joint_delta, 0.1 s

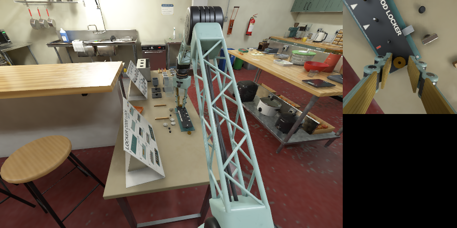R joints 26 51 75 0 54 -147, 871 -414 59, 0 0 -100, 86 52 0, 37. Torso joints 34. Base. Head -31 36. Camera 55 165 680, 69 -41 -59, -51 -86 0

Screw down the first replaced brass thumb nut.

R500500500500500505463 B500500500
